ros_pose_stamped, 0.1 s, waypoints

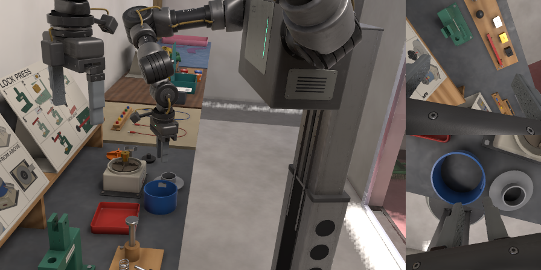R 367 -87 162, 0 1 -100, 33 -94 -1, 26. L 532 341 467, 0 0 -100, -64 77 0, 110. Base. Camera 410 965 685, -14 -91 -39, -99 13 7
right_pose: {position: {x: 0.3674, y: -0.0868, z: 0.1625}, orientation: {x: -0.986, y: -0.166, z: 0.001, w: 0.003}}
right_gripper: {position: 0.0259}
left_pose: {position: {x: 0.5323, y: 0.3408, z: 0.4675}, orientation: {x: 0.343, y: -0.939, z: -0.001, w: 0.001}}
left_gripper: {position: 0.1100}
base: {forward: 0.0000, left: 0.0000, turn_left: 0.000}

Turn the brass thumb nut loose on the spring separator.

right_pose: {position: {x: 0.3890, y: -0.1048, z: 0.1626}, orientation: {x: -0.996, y: 0.092, z: 0.002, w: 0.001}}
right_gripper: {position: 0.0479}
left_pose: {position: {x: 0.5320, y: 0.3408, z: 0.4677}, orientation: {x: 0.341, y: -0.940, z: -0.001, w: 0.000}}
base: {forward: 0.0009, left: 0.0000, turn_left: 0.001}
